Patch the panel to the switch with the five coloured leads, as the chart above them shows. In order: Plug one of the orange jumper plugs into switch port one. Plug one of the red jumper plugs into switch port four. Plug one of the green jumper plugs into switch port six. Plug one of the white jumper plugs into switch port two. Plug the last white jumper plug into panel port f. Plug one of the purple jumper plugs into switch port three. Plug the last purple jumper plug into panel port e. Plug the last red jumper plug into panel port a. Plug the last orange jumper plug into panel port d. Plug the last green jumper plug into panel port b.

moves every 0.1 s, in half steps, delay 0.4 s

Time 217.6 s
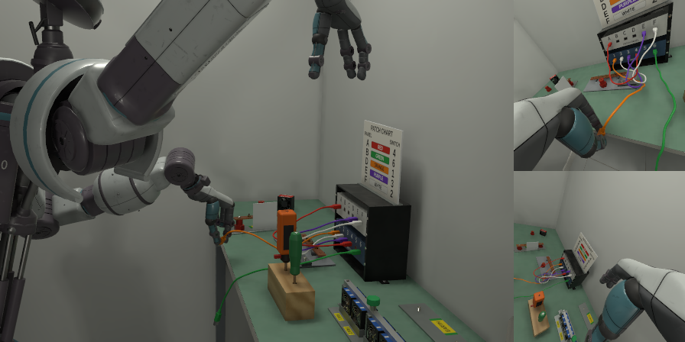C511 R540502538500600499567500574119t521486652i530630654m506630655e511460404 L477623637507599491432498427000t521456653i524427655m509444578e345608631

L531464496514536503500
L531466496513536501500
L532462498513536501500
L531464496513536501500
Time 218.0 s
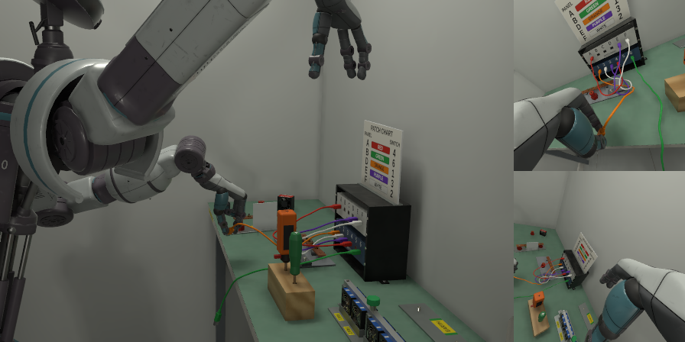C511 R541502538500600500567500574119t521486652i530630654m506630655e511460404 L483615637500600499416500446000t521455653i524427655m509444578e353601638

L531464496513536501500
L532466498515536500500
L533470497514536498500
L535474495514536498500
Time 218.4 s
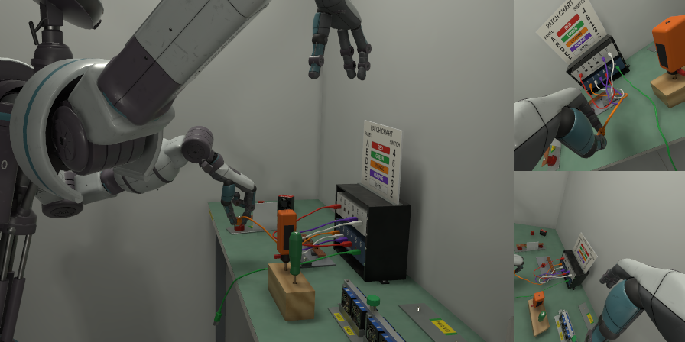C511 R540502538500600499567500574119t521486652i530630654m506630655e511460404 L489608637499600510405502469000t521455653i524427655m509444578e359596642

L536478494514536497500
L538480493513536495500
L540486492512536493500
L543486494512536493500t503486496i503516494
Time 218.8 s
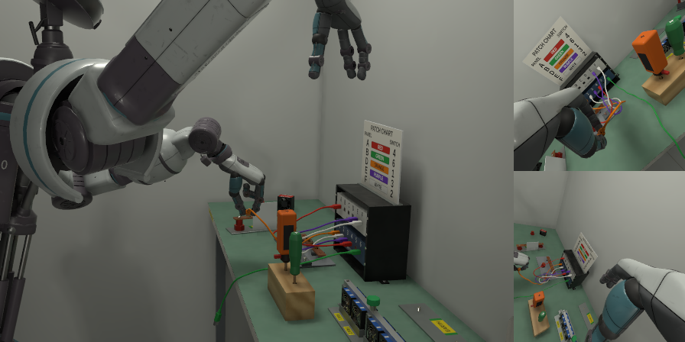C511 R541502538500600499567500574119t521486652i530630654m506630655e511460404 L496601637502598520400503495000t521455653i524427655m509444578e364590646

L543486494512536493500
L541486494512536493500
L541488494512536493500
L541488494511536491500
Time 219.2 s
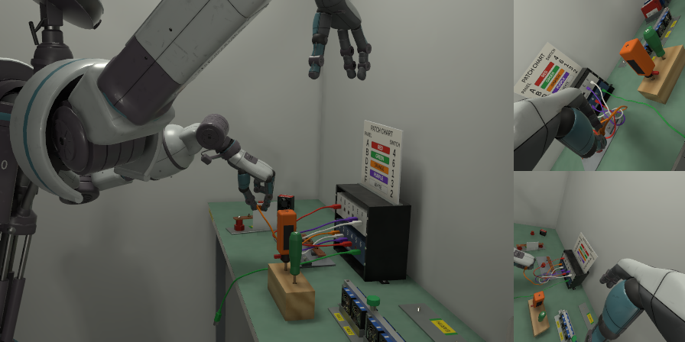C511 R541502538500600499567500574119t521486652i530630654m506630655e511460404 L504598636511595529402506520000t521455653i524427655m509444578e369587647

L541486494511536489500
L541486494510536487500
L540488497508536488500
L540488497508536488500
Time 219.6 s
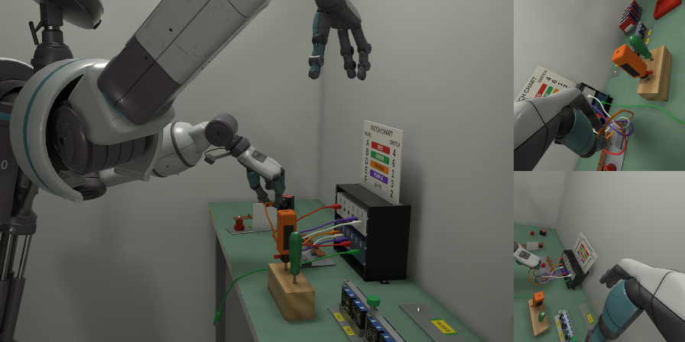C511 R541502538500600500567500574119t521486652i530630654m506630655e511460404 L514595635523592533411507545000t522456653i525428655m509444578e374584648

L542488496507536486500
L544492497507536486500
L548500502507534486500
L555508504507534486500
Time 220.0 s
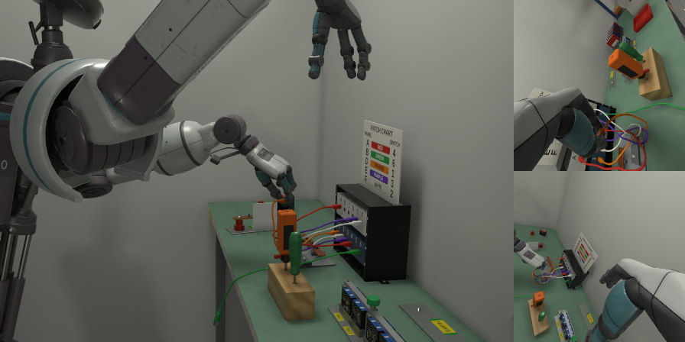C511 R540502538500600500567500574119t521486652i530630654m506630655e511460404 L522592634538587531426509566000t522456653i525428655m509444578e379582649

L561524508506536487500
L568534514506536487500
L569538517504532488500
L569536515504528488500e569502474
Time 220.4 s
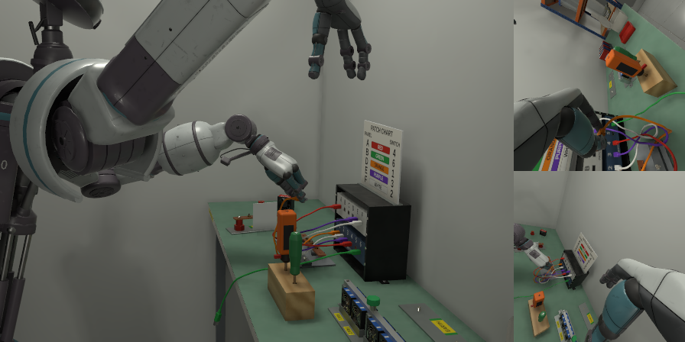C511 R540502538500600500567500574119t521486652i530630654m506630655e511460404 L533590633553581525445511583000t522456653i525428655m509444578e385582648

L559532513503520490500
L551530510501512493500
L542524509503506497500
L537518507502504499500
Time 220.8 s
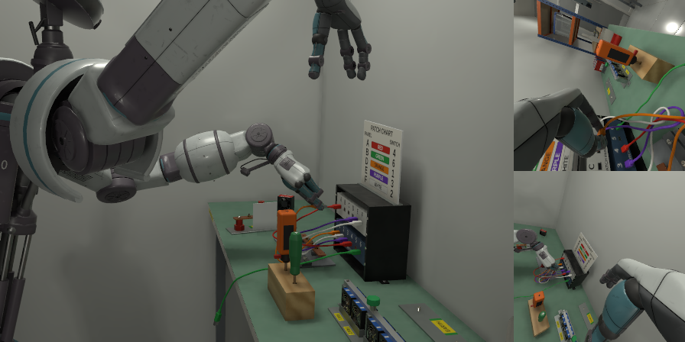C511 R541502538500600499567500574119t521486652i530630654m506630655e511460404 L547597636565575512468512594000t522456653i525428655m509444578e398584643

L528512506
L519510503
L510506503
L503502501
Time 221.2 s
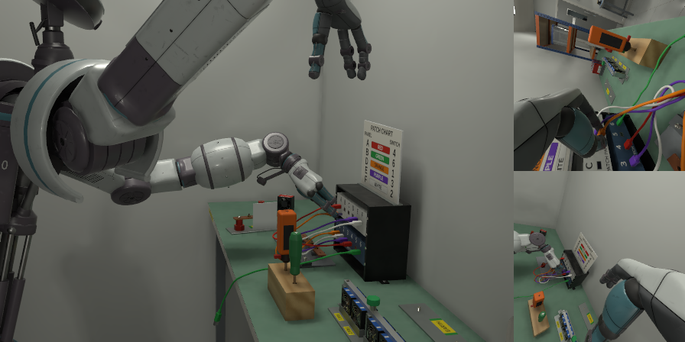C511 R541502538500600500567500574119t521486652i530630654m506630655e511461404 L557603638569572507477512597000t522456653i525428655m509444578e409584638

hold
hold
hold
hold
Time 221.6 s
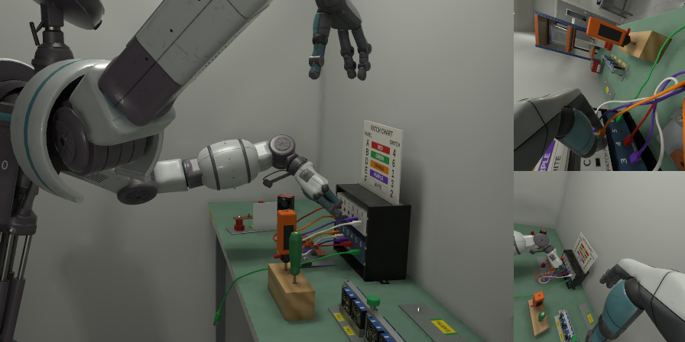C511 R541502538500600500567500574119t521486652i530630654m506630655e512461404 L561604638568573507477512597000t522456653i525428655m509444578e414583636

L504500499501498497500
L507500497505496496500
L512500497504496494500
L513498499
L512500502
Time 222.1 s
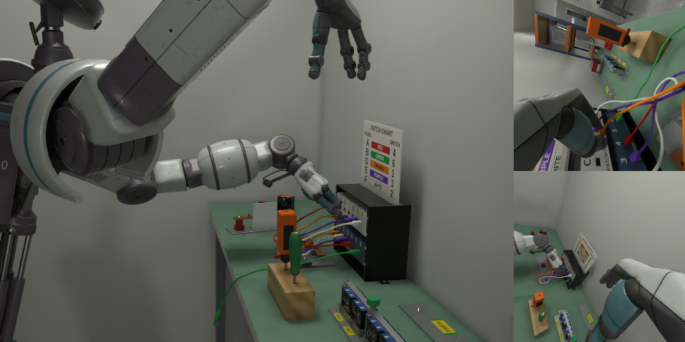C511 R541502538500600500567500574119t521486652i530630654m506630655e512461404 L560604638568573507477512597000t522456653i525428655m509444578e414583636

L509500501
L509500501
L507500501
L508500503
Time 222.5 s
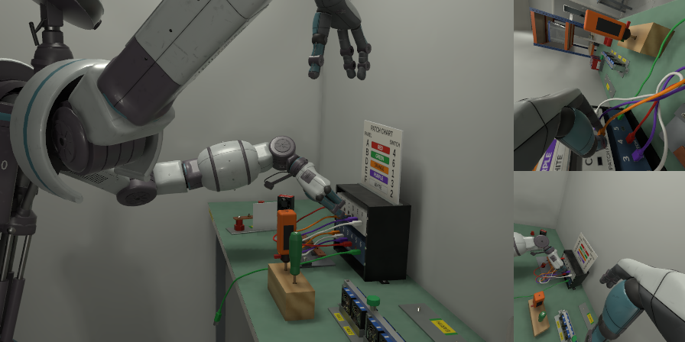C511 R540502538500600500567500574119t521486652i530630654m506630655e512461404 L563604638570570510476511596000t522456653i525428655m509444578e414584635

L507500501
L509500501
L510500503
L512500502
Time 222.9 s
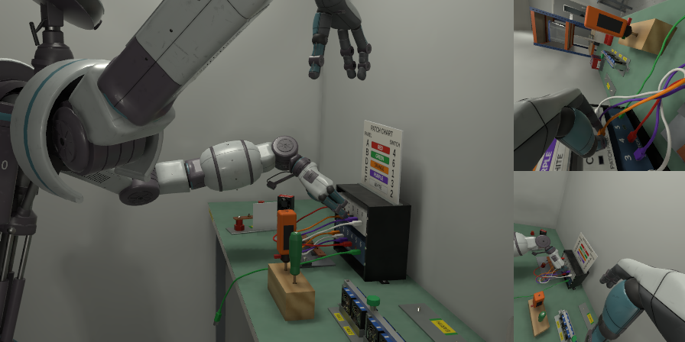C511 R541502538500600500567500574119t521486652i530630654m506630655e512461404 L564604638570570510476511596000t522456653i525428655m509444578e416583635

L512500502
L511500500
hold
hold
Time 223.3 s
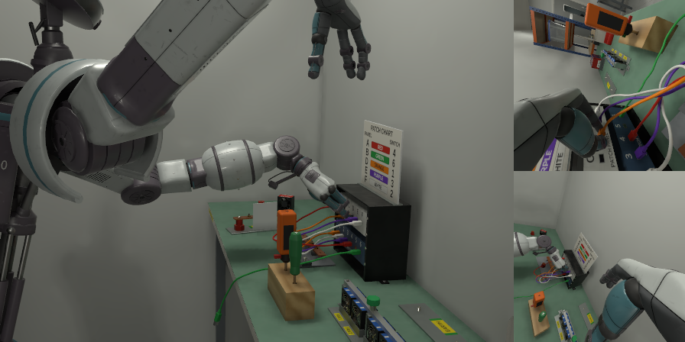C511 R540502538500600500567500574119t521486652i530630654m506630655e512461404 L566604639570570510476511596000t522456653i525428655m509444578e418582634

L507502501
hold
Lt501486496i501513496
L504502500t501494498i501506498
L503500501t500501500i501500500
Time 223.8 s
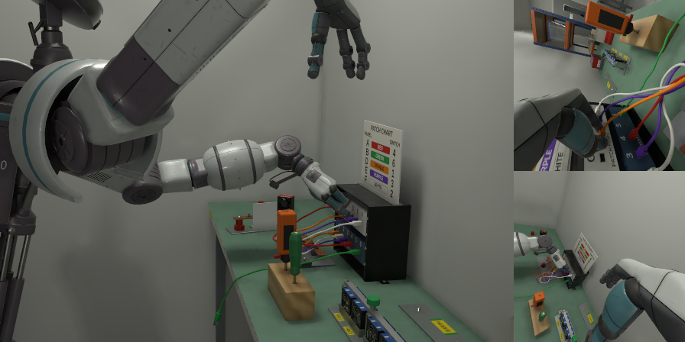C511 R540502538500600500567500574119t521486652i530630654m506630655e512461404 L566604639570570510476511596000t523457653i525428655m509444578e419582634

L500500500504502499500i501500500
L496504500507506495500i500499500
L490506497510508494500t500501500i499499500
L488506498512508493500t500502500i499498500
L492504497
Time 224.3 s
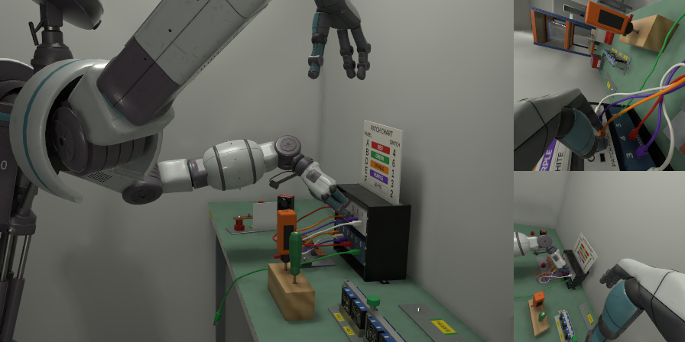C511 R540502538500600500568500574119t521486652i530630654m506630655e512461404 L566604639570570510476511596002t523458653i525427655m509444578e419582634

L497500499504502499500
L500500500m500500502
Li500499500
Lt499500500m500502509
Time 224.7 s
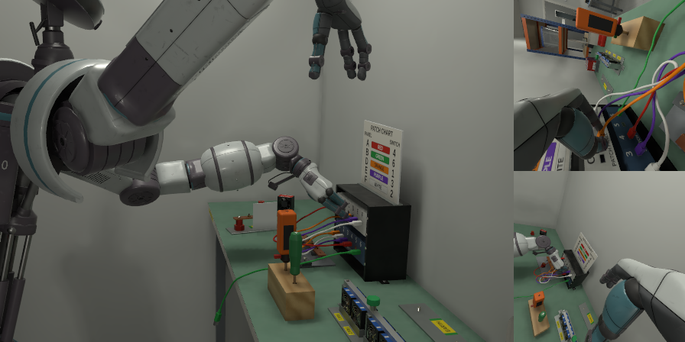C511 R541502538500600500567500574119t521486652i530630654m506630655e512461404 L565605639574567511481504598004t522460654i524426655m509444578e417583634

Lt499496500i500503500m499501513
Lt499494500i500505500
hold
Lt500496499i500503499m500500502
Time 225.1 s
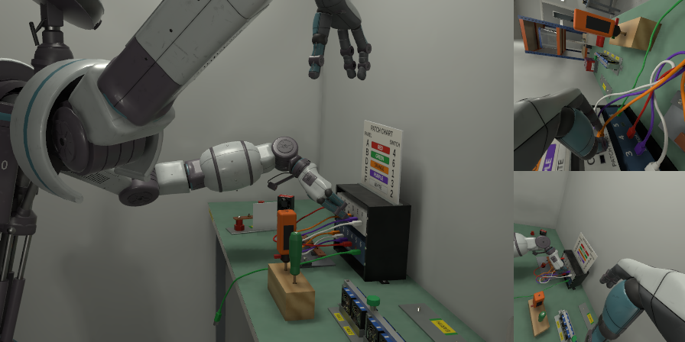C511 R541502538500600500567500574119t521486652i530630654m506630655e512461404 L565605639574566512481504598005t522460654i524425655m509444580e416583634

Lt502481493i503518493m500500498
Lt504466485i506532485m501500496
Lt505458480i508540479
Lt505460480m500500496
Li508540479m500500496
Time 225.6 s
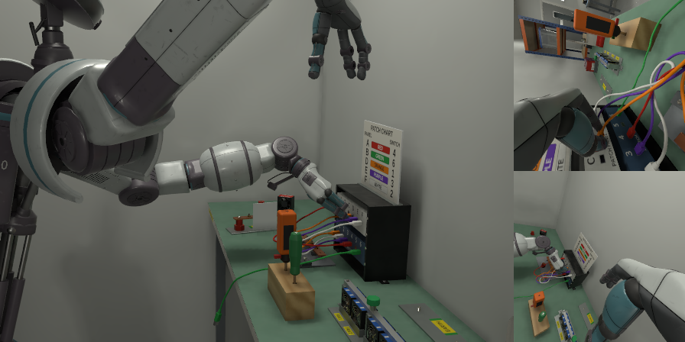C511 R540502538500600500567500574119t521486652i530630654m506630655e512461404 L564605639574566511481504598001t522458654i524427655m508445592e416583635

Lm500500496
L502498499m500500496
L510498503
L517498506m500500496
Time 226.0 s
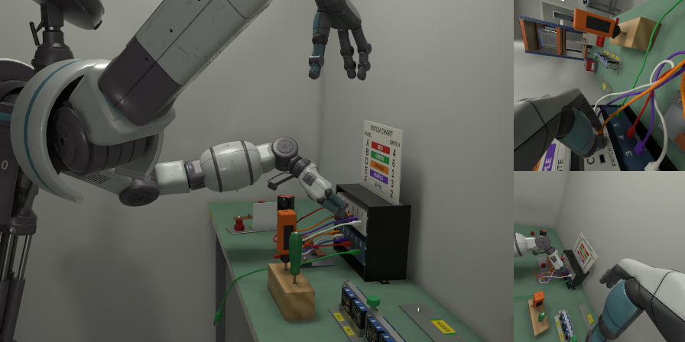C511 R541502538500600500567500574119t521486652i530630654m506630655e512461404 L565605639574566511481504598000t521455653i524428655m509445588e416583635

L523500508
L528500510t505461481m500500496
L526500511
L523502510
